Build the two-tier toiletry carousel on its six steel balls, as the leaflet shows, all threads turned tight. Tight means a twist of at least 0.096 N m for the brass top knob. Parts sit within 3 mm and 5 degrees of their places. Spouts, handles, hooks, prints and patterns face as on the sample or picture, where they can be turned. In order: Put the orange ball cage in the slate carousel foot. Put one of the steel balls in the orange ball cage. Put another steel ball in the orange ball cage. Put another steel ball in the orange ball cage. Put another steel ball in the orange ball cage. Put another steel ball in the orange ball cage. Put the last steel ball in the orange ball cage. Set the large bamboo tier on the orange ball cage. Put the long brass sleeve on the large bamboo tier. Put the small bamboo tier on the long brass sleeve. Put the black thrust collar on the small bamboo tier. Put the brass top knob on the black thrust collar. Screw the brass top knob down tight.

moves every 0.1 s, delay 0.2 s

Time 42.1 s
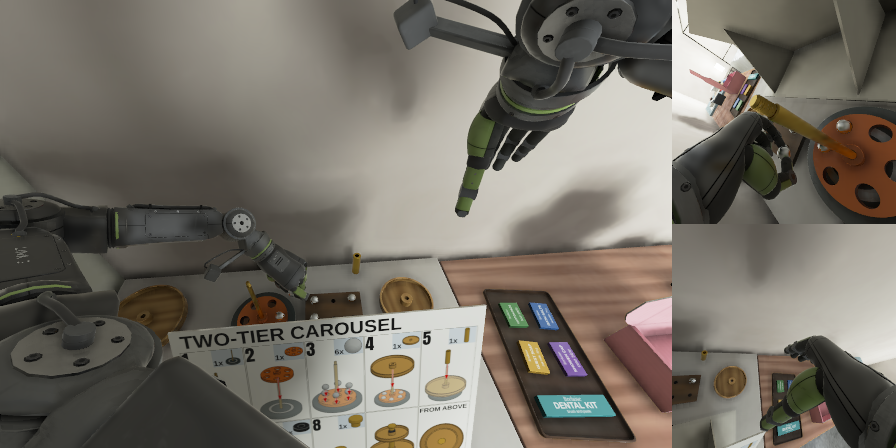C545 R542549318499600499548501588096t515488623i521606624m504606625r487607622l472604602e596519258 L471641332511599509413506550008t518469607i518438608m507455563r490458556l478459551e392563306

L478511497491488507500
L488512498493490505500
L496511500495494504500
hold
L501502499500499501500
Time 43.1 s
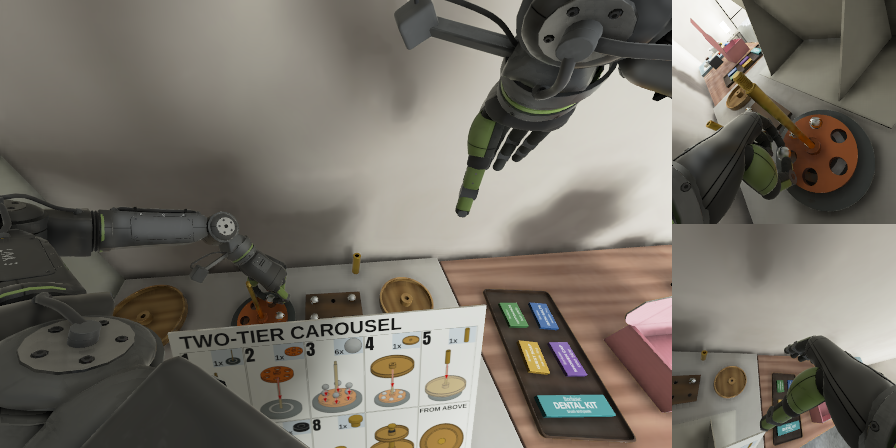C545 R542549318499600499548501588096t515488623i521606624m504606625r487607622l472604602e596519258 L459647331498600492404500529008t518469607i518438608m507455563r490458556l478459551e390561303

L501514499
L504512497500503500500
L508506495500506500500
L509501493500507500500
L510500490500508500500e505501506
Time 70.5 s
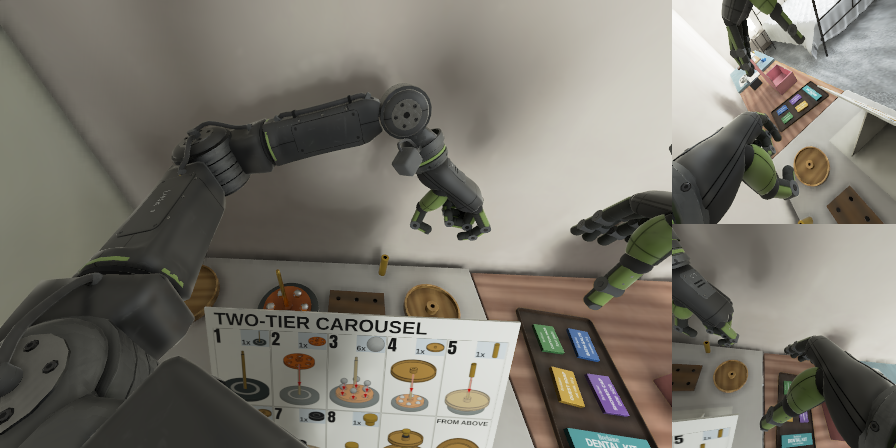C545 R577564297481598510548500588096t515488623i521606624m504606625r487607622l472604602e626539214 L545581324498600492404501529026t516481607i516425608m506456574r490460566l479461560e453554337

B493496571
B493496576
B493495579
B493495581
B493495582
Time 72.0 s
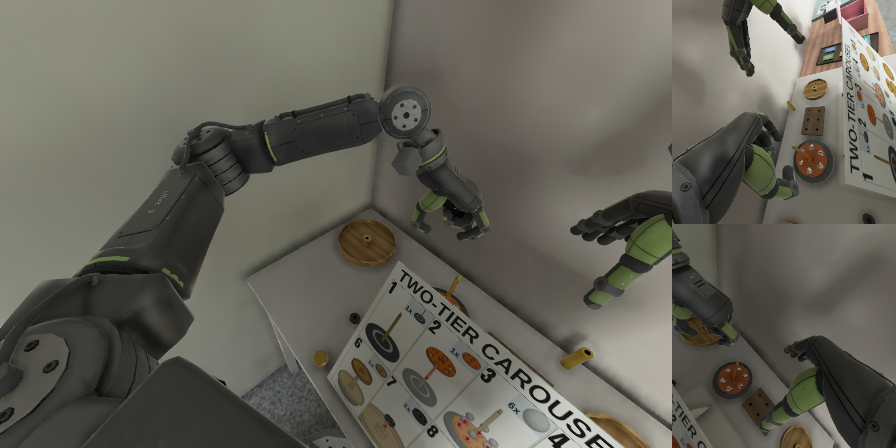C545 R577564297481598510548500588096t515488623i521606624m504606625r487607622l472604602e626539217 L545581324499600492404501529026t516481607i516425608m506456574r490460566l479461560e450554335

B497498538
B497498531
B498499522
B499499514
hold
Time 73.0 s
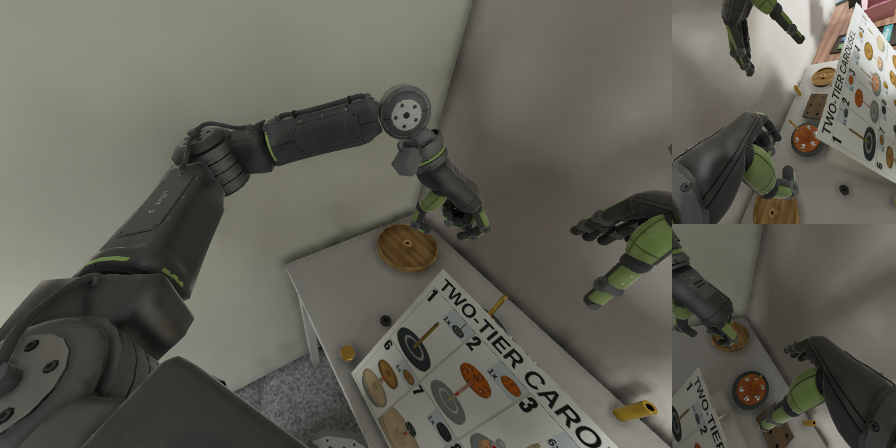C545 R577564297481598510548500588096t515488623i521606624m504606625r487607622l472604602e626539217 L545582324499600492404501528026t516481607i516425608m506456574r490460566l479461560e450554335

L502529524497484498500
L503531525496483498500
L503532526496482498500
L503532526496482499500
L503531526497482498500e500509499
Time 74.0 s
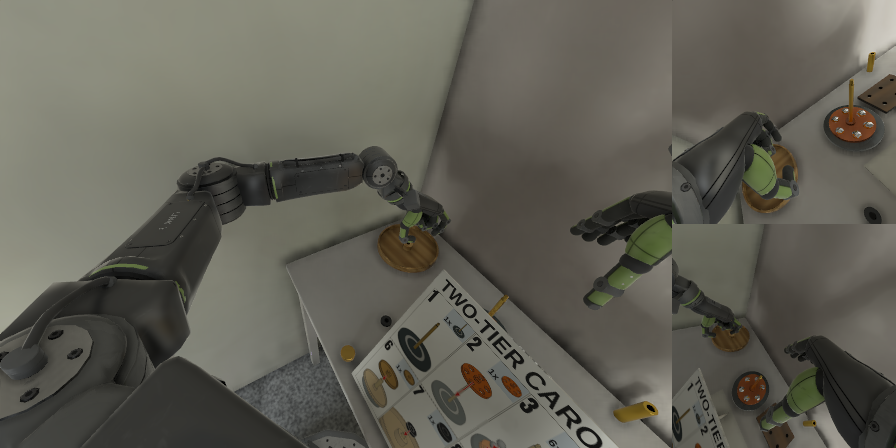C545 R577564297482598510548500588096t515488623i521606624m504606625r487607622l472604602e626539217 L550612351513597481406506467026t516481607i516425608m506456574r490460566l479461560e447568334

L504531526497482498500
L504531525497482498500
L503531525497482499500
L503531525497482499500e517510497
L504531526497482498500e520510496
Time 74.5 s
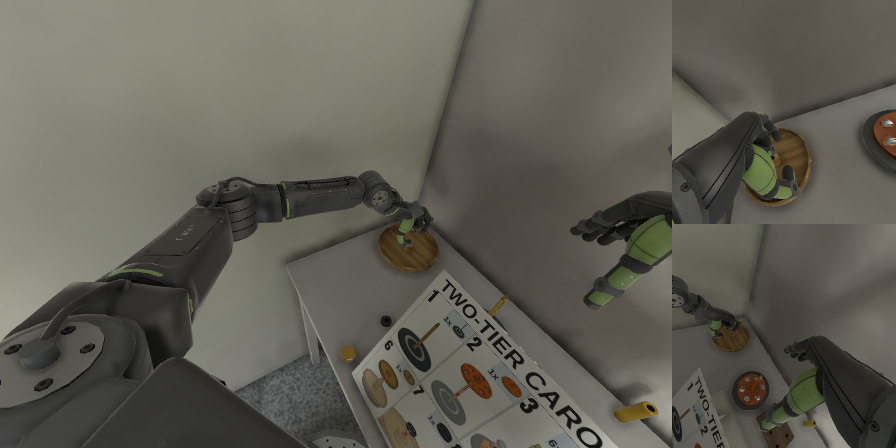C545 R577564297482598510548500588096t515488623i521606624m504606625r487607622l472604602e626539217 L552630365523595479422505437026t516481607i516425608m506456574r490460566l479461560e451576332

L504531526496482498500
L503529524497483498500
L502523519498486499500
L501517513499490499500
L501508506500495499500
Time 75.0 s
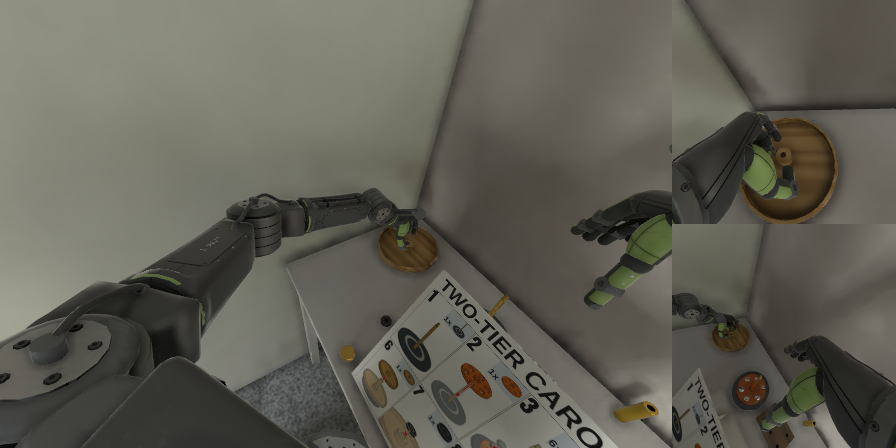C545 R577564297482598510548500588096t515488623i521606624m504606625r487607622l472604602e626538217 L555646379532593481447501415026t516481607i516425608m506456574r490460566l479461560e462582329

L499503501500498500500
hold
hold
hold
hold
L500500499
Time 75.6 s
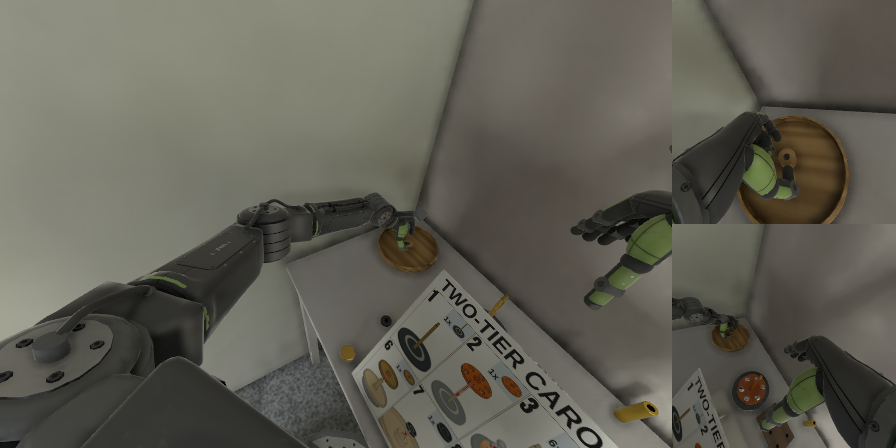C545 R576564297481598510548500588096t515488623i521606624m504606625r487607622l472604602e626538217 L555649382534592482453500412026t516481607i516425608m506456574r490460566l479461560e466585327

L501499499
hold
L499500499
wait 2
L498507499
L497514499t501496500i501505500
L498516499
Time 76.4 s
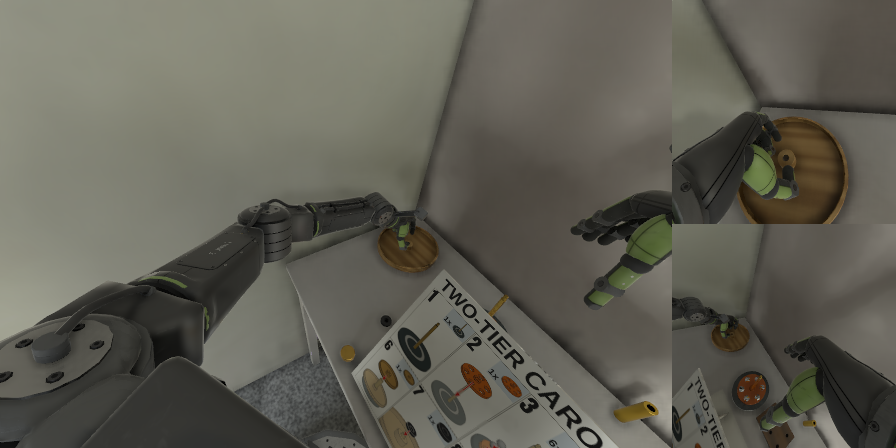C545 R577564297481598510548500588096t515488623i521606624m504606625r487607622l472604602e626538217 L556648382534592482453500412026t516481607i516425608m506456574r490460566l479461560e466584327

L499514500i501505500
L500509499t500498499i500505500
L499504499i501505500
Lt500498500i500505500
Lt500497500i500501500
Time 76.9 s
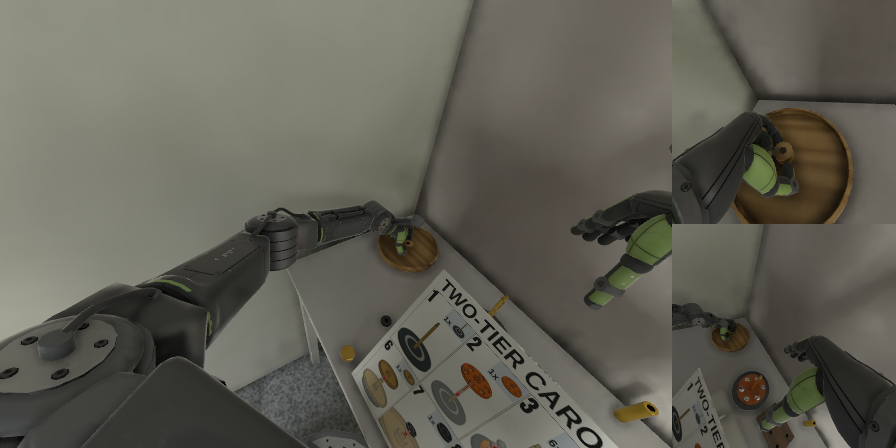C545 R577564297481598510548500588096t515488623i521606624m504606625r487607622l472604602e626538217 L555655382534592482453500412018t517477607i517431608m506456574r490460566l479461560e469588325

Lt501496500i500499500
Lt500498499i501503499
Lt500494497i501509496m500500498r500500498l500500498
Lt500489496i502515494m500500497r500500497
Lt501488495i502514493m500500497l501500497
L499499499t501486495i503515493m500500497r500500497l501499497
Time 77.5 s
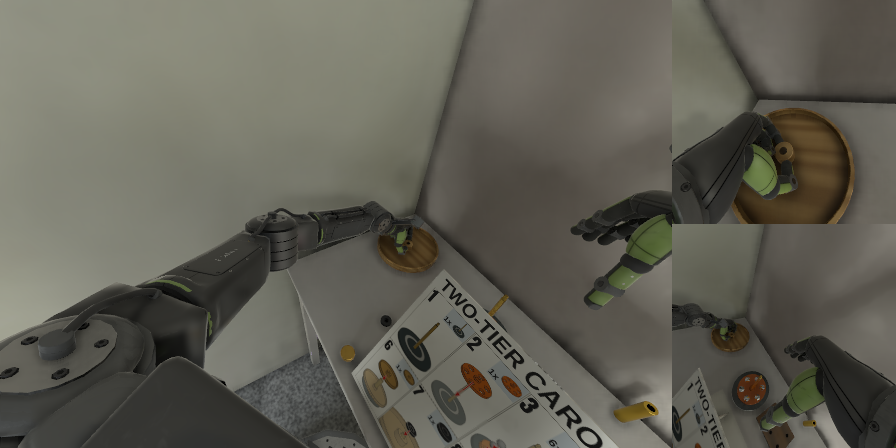C545 R577564297481598510548500588096t515488623i521606624m504606625r487607622l472604602e626538217 L555656382534592482453500412014t517474606i517435608m506456573r490460565l479461559e469588325

L499496499m500500497r500500497
L499490499500501499500m500500497l500500498
L500478498501504499500m500500497r500500497l500500498
L500469496500508500500
L502462487500513500500m500500497r500499497l500499498e488481510
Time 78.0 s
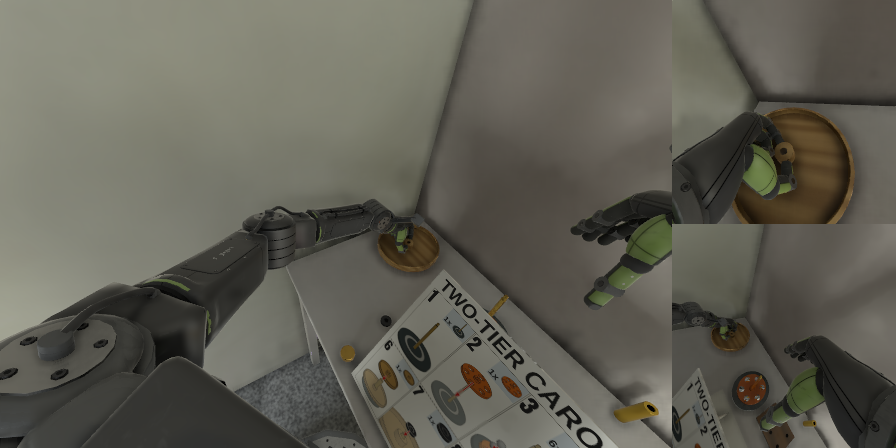C545 R576564297481598510548500588096t515488623i521606624m504606625r487607622l472604602e626538217 L555653382534592481452500413013t517473607i518435608m506456568r490460561l479461555e468587325

L504459477500517500500
L507459469500519500500m500500497l500499498
L509462464500519500500m500499498r499499498
L511464462500519500500
L512466463499519500500
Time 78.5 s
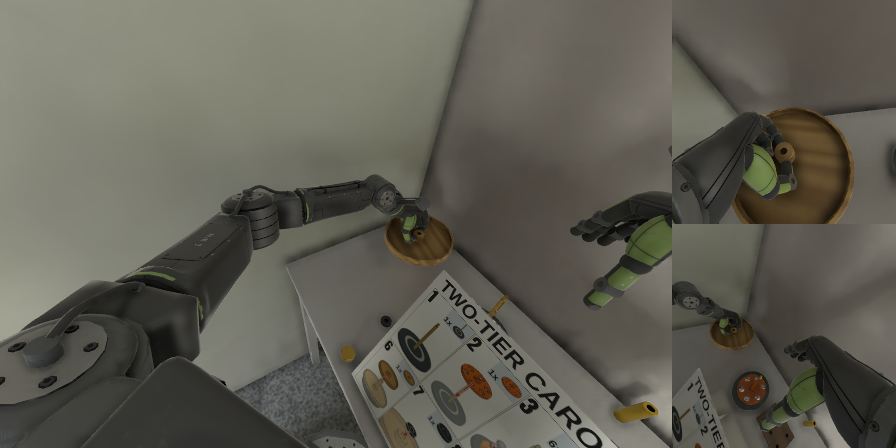C545 R576564297481598510548500588096t515488623i521606624m504606625r487607622l472604602e626539217 L557634373528592475432501427013t516473607i518435608m507456565r491459558l479459552e461579330

L514467464499519500500t502487494m500500499r500498499l500499499
L516469464499519500500
L517471465500519499500e516487501
L517474465500518500500
L518477461500519500500
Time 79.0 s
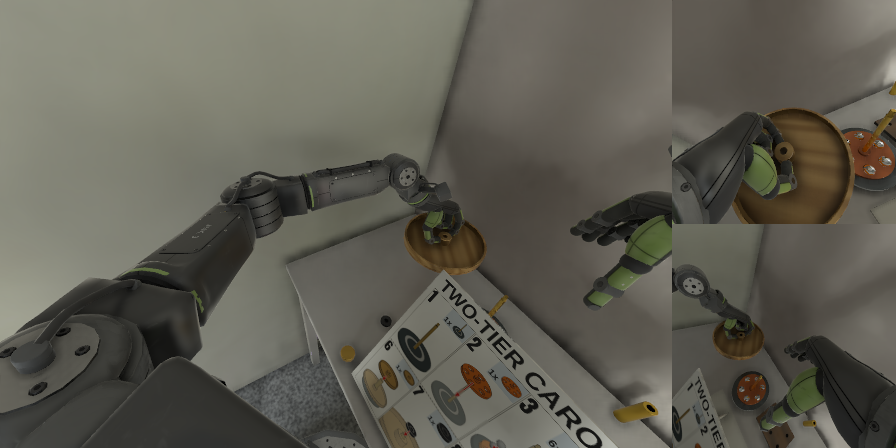C545 R576564297481598510548500588096t515488623i521606624m504606625r487607622l472604602e626539217 L565614351517592466409501458013t517473607i518435608m507455563r490457556l478458551e462574332

L518482459500519500500
L518486455500519500500
L519489453499518500500
L518495452500517500500
L516500455500516500500e526498490
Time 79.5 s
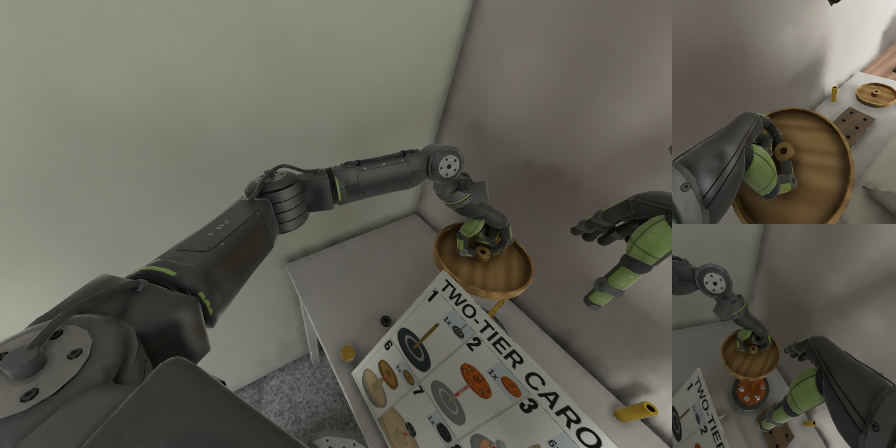C545 R576564297481598510548500588096t515488623i521606624m504606625r487607622l472604602e626539217 L575604329504593463400501493013t517473607i518435608m507455562r490457556l478458551e474569331

L511507469500512500500e520501491
L505510484500507500500e512505493
L500508494e505503497
Le502499499
hold
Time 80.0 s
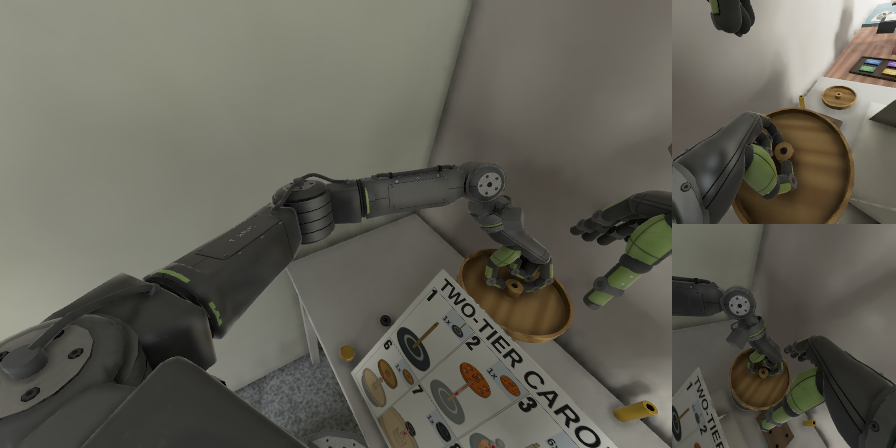C545 R576564297481598510548500588096t515488623i521606624m504606625r487607622l472604602e625538217 L581606313495593463401501515013t517473607i518435608m507455562r490457556l478458551e485570326

hold
hold
hold
L498500499
hold
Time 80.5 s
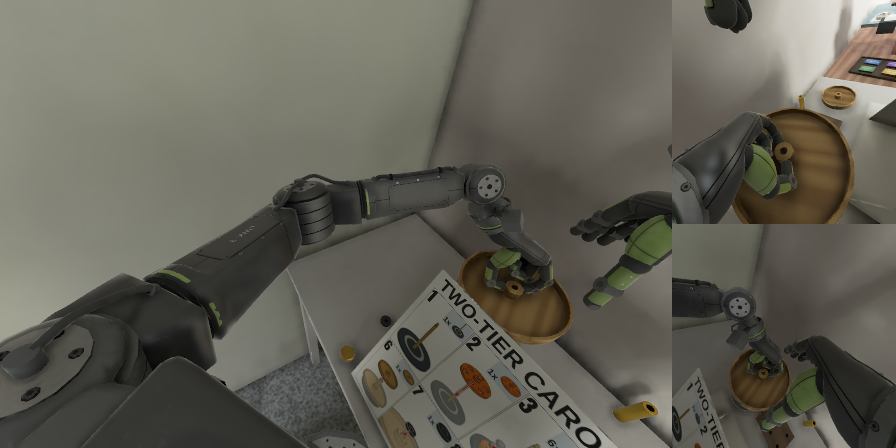C545 R576564297481598510548500588096t515488623i521606624m504606625r487607622l472604602e625539217 L581607312495593463401501515013t517473607i518435608m507455562r490457556l478458551e485571326

hold
L498500500
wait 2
L499501501
L500502502500500501500
L500502501t503486494
L499503500
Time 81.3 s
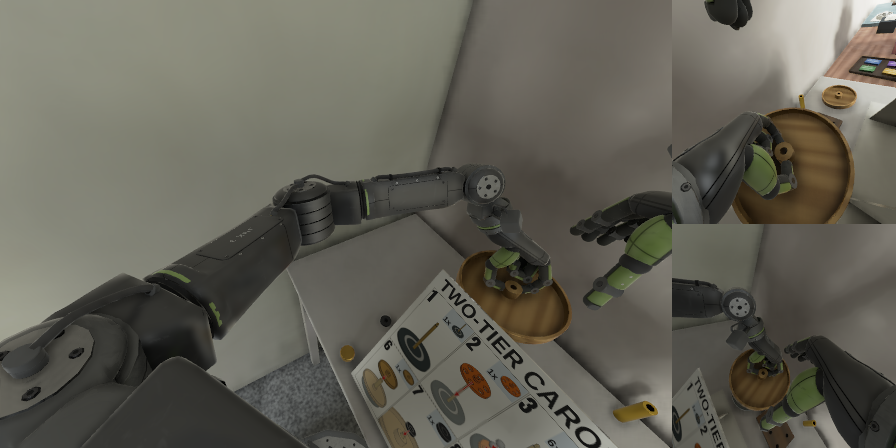C545 R576564297481598510548500588096t515488623i521606624m504606625r487607622l472604602e626539217 L581607313495593463401501515013t517473607i518435608m507455562r490457556l478458551e485571326

L498507499
L498512499
L498514499
L499514499
L499517499
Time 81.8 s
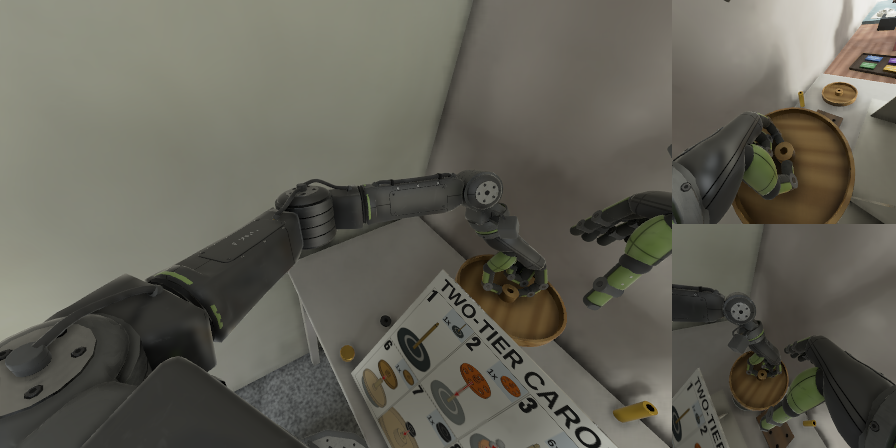C545 R576564297481598510548500588096t515488623i521606624m504606625r487607622l472604602e625539217 L581611313494593463401500515013t517473607i518435608m507455562r490457556l478458551e486572325

L499523499
L498531500
L498539500e504515493
L499542499e505516491
L499541499e507517489
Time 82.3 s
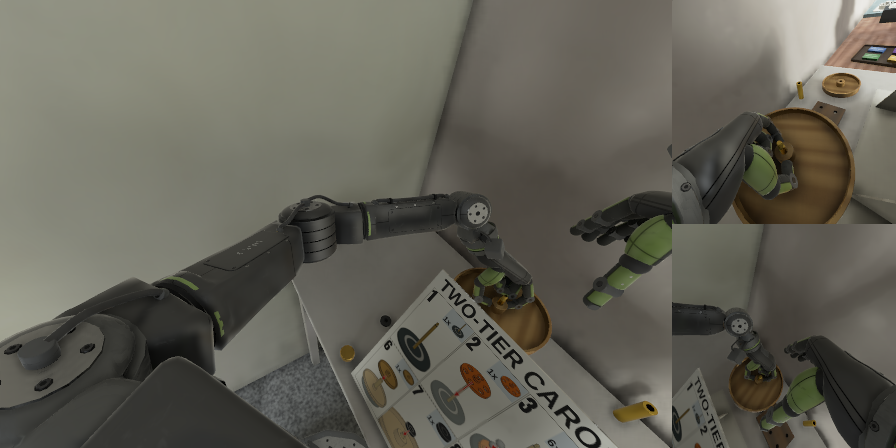C545 R576564297481598510548500588096t515488623i521606624m504606625r487607622l472604602e625539217 L581624313494593463401500515013t518473607i518435608m507455562r490457556l478458551e486579323

L499534499
L498527500
L499518500
L499512499
hold
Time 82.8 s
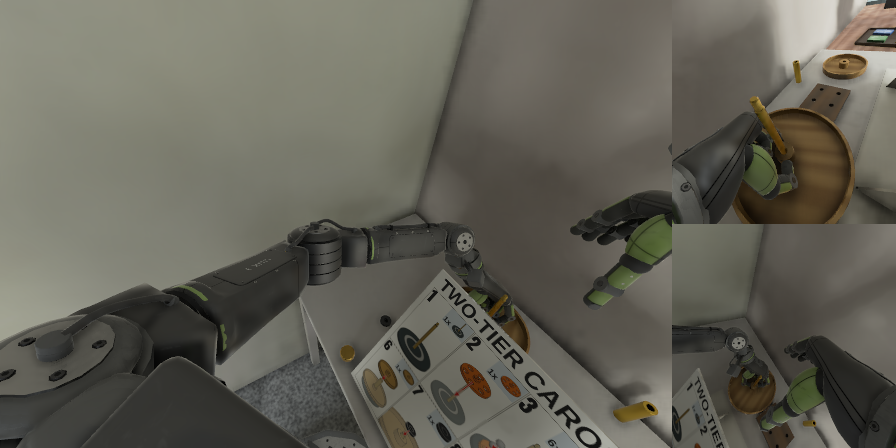C545 R576564297481598510548500588096t515488623i521606624m504606625r487607622l472604602e625538217 L581643313494593462401500515013t518473607i518435608m507455562r490457556l478458551e488587318

L498502500
hold
hold
hold
Ri499500500m500493500r500499500 L499500499
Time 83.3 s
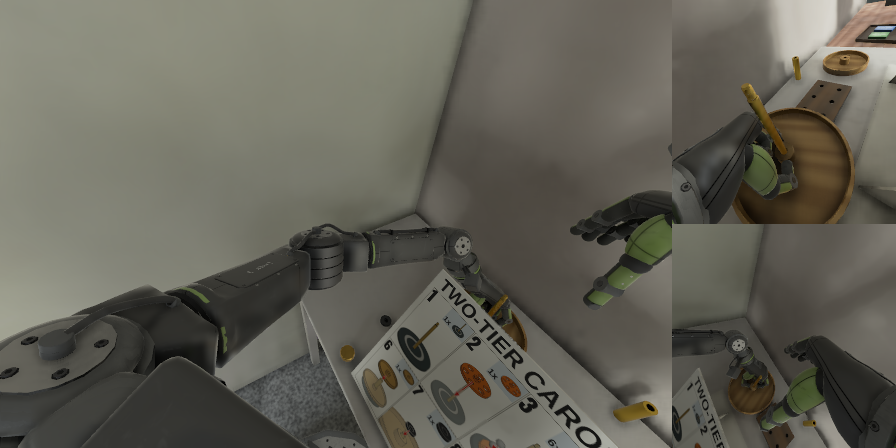C545 R576564297481598510548500588096t515488623i521606624m504606625r487607622l472604602e625538217 L581645313494593463401500515013t518473607i518435608m507455562r490457556l478458551e489589316

Ri497500500m500467494r500480501l501492504
Ri495500500m501444473r501448487l503463506
Ri495500500m502449457r502437457l507439486
Rm501471460r502457447l506446461
Rr502485460l505472455
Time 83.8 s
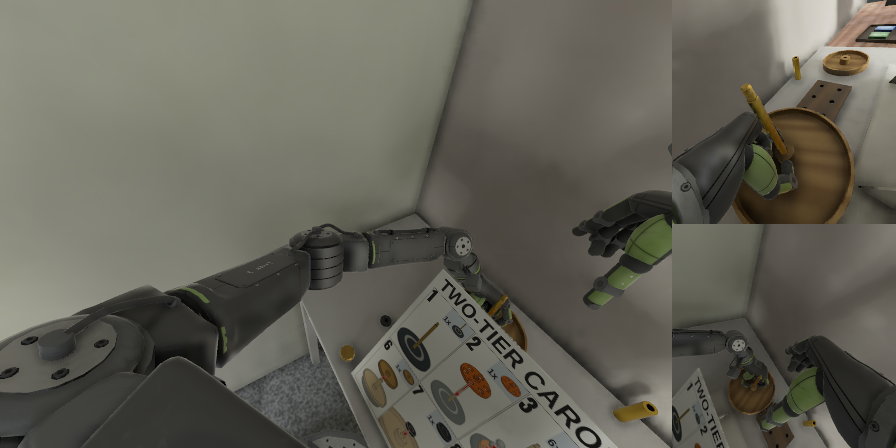C545 R576564297481598510548500588080t515488623i517605624m505560610r488569617l473580609e626538217 L581645313494593463401500515013t518473607i518435608m507455562r490457556l478458551e489589316

Rm501497491r501499486l501496473
Rm501500494r500500498l500500491
Rr500500498
Rl500500498e499492497
Re498485493
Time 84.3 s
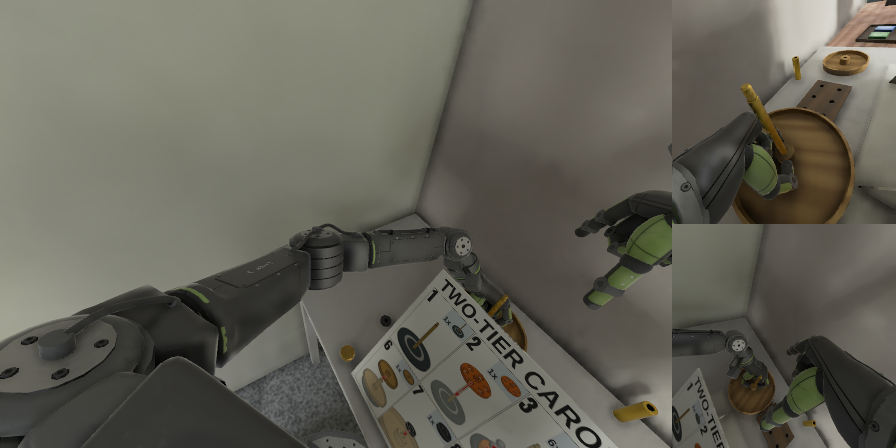C545 R576564297481598510548500588072t515488623i515605624m506543575r490540569l479539564e626538217 L581645313494593463401500515013t518473607i518435608m507455562r490457556l478458551e489589316

Rr500500498l500500498e497481491
Rl500500498e496481492
Re496481491
hold
hold
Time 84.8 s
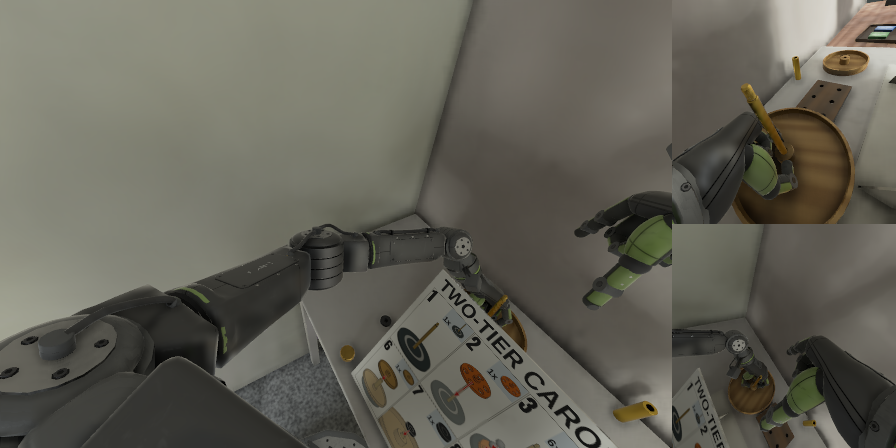C545 R576564297481598510548500588072t515488623i515605624m507544574r490540566l478539561e624531214 L581646313494593463401500515013t517473607i518435608m507455562r490457556l478458551e489589316

hold
hold
hold
hold
hold
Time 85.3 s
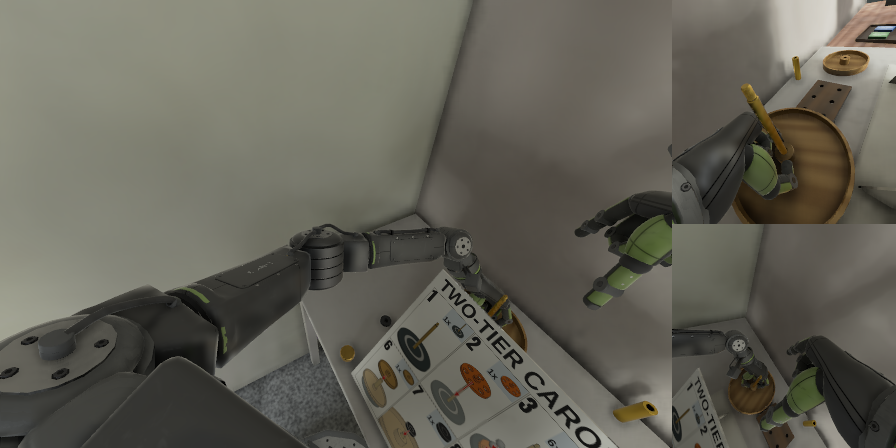C545 R576564297481598510548500588072t515488623i515605624m507544574r490540566l478539560e624529212 L582646313494593463401500515013t517473607i518435608m507455562r490457556l478458551e489589316

hold
hold
hold
hold
hold
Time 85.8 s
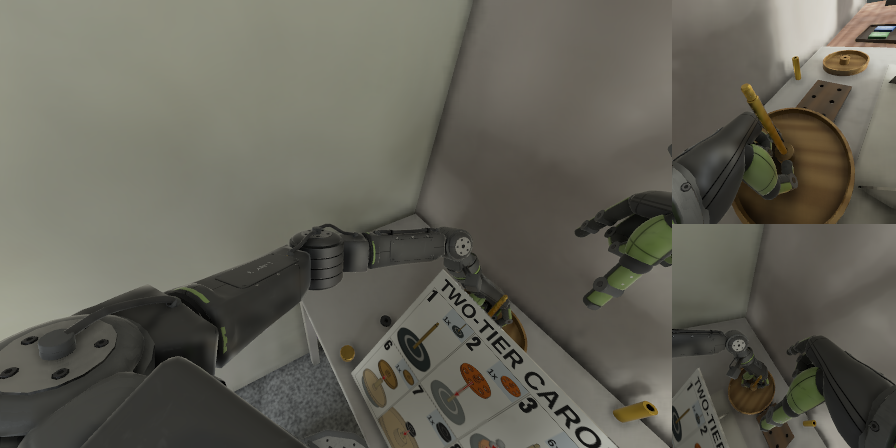C545 R576564297481598510548500588072t515488623i515605624m507544574r490540566l478539560e624529212 L582646313494593463401500515013t517473607i518435608m507455562r490457556l478458551e489589316

hold
hold
hold
hold
hold
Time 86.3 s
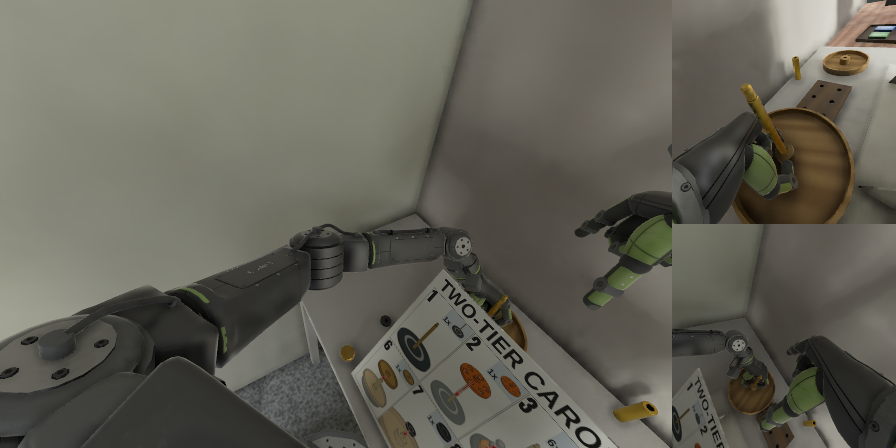C545 R576564297481598510548500588072t515488623i515605624m507544574r490540566l478539560e624529212 L581646313494593463401500515013t517473607i518435608m507455562r490457556l478458551e489589316

hold
hold
hold
hold
hold
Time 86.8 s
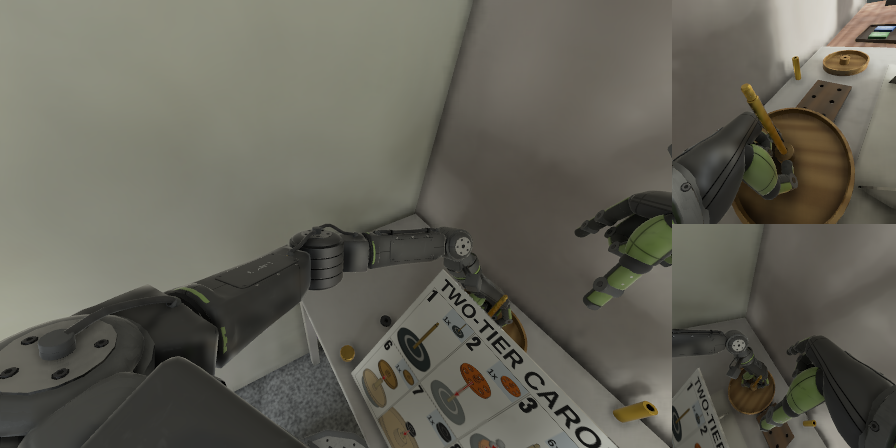C545 R576564297481598510548500588072t515488623i515605624m507544574r490540566l478539560e624529212 L581646313494593463401500515013t517473607i518435608m507455562r490457556l478458551e489589316

hold
hold
hold
hold
hold
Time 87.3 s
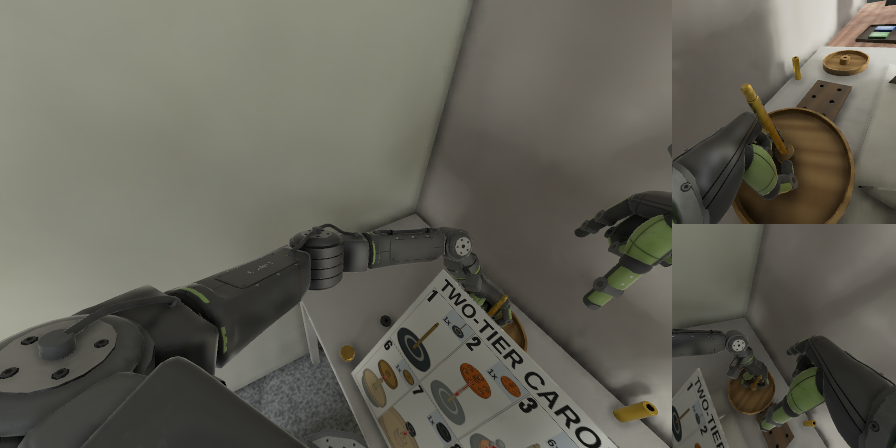C545 R576564297481598510548500588072t515488623i515605624m507544574r490540566l478539560e624529212 L581646313494593463401500515013t517473607i518435608m507455562r490457556l478458551e489589316

hold
hold
R503506497500504500500t500503501i500494501 Lt502488495i502513494
R508513495501509500500t500512501i500483498 L499500500500499500500t501495498i501506498
R514520493502514500500i500483497e502504491 Lt500501500i500499500
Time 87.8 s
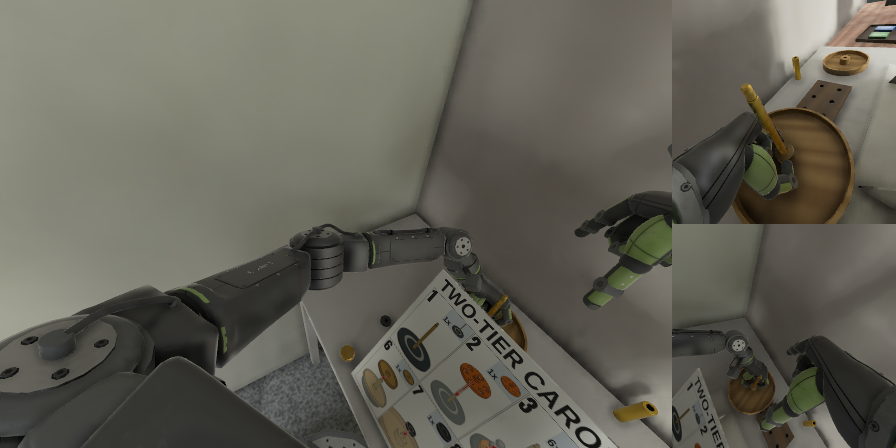C545 R577564297481598511548500588072t515488623i515605624m507544574r490540566l478539560e624529212 L582646313494593463401500515013t517473607i518435608m507455562r490457556l478458551e489589316

R518524491502517500500t500512500i500485489 L499499500500501500500t500503500i500497500
R521526490502519500500t500509496i501487485 L499489502t499505500i499495500
R521528490502519500500t500511490i501489488 L499479508500500500500t498509500i498490499m500501504r500502504l500501503
R520527491502519500500t500512483i501490493 L495473521500498499500t499506499i499492499m500501506
R520527491502519500500t500510485i500498498 L487473531500496498500t499503499i499496499m500499507r500502507l501502506
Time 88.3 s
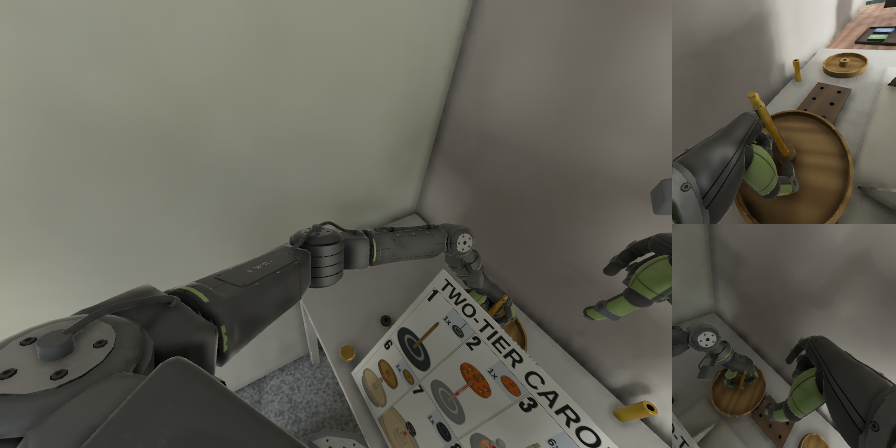C545 R587576293485597518572498570041t515505623i516578611m507544574r490540566l478539560e625533208 L582642314494593463401500515019t517477607i518431609m507455562r490457556l478458551e490588317

R519527491502519500500t501510491i501496499 L471481527499497498500m500500506r500500504l500501503e471492519
R520527491502519500500t500501501i501497499l501500499 L456491519497498498500t500499500m500500506r500500504l500500503e455500519
R520526491502519500500t501509499i502488496m500500498r500501498l501500498 L447501509501497498500r500500502l500500502e442505517
R520526491502519500500t501504499i500500501m499500500r500501500l500500499 L445505502506496498500r500500502e438503514
R520527490502519500500t501508496i501495499m500500499r500500499l500500499 L445508498509495500500r500500502
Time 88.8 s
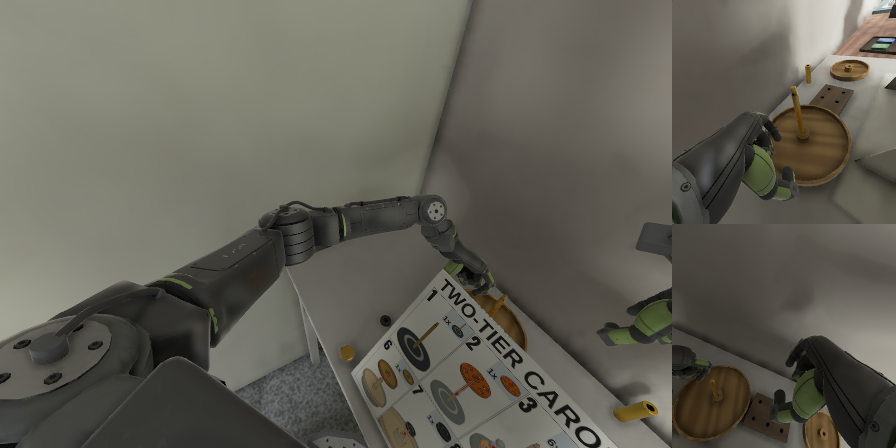C545 R599590289492596526591496540024t516518608i517570607m507544574r490540566l479539560e627539206 L568632326499592461401503510026t516482606i516425608m507456573r490459563l478460557e476584325

R521528490502519500500t500500499i499505502m500500501r500500501l500500501 L446509497511494500500l501500501
R521527491502519500500m500500501 L448511492513495501500r500501501
R520527491502519500500 L451512487514496502500r500501501
R520527491502519500500 L462510485511498502500l500501501
R520527491502519500500i500501500 L475508487507499502500
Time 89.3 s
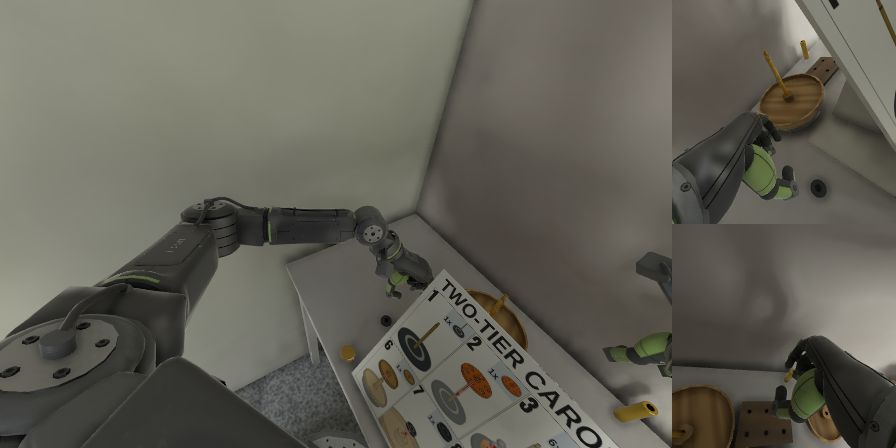C545 R611605284502595531600496505018t517524606i517570607m506544574r490540566l479539560e628546206 L540637326502598482400502500026t516481606i516425608m507456574r490459566l479460559e442583329

R521527492502519500500 L488505492
R522528492502519500500e500507507
R521527491502519500500
R520526491502519501500
R520526491502519501500
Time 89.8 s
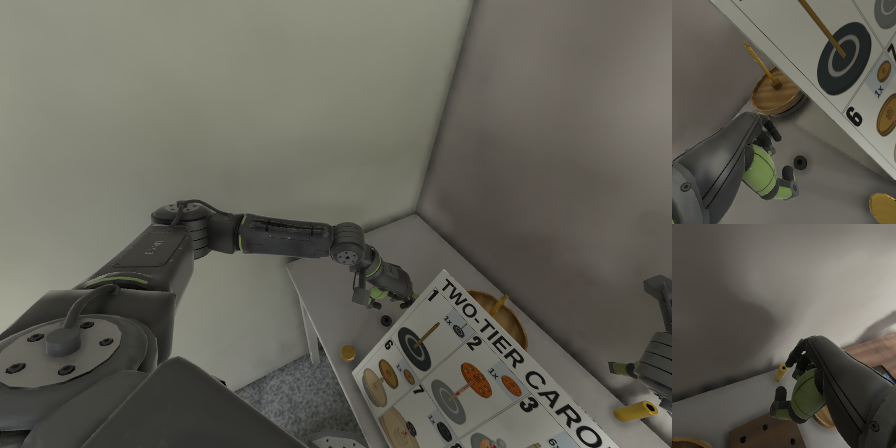C545 R624619279513594531595497470019t517523606i517571607m506544574r490540566l479539560e628552209 L530640322500600491400500498026t516481606i516425608m507456574r490460566l479461559e431583327

R520526491502519500500
R520527492502519500500
R520526492502518500500
R516520493501514500500
R510514495501510500500
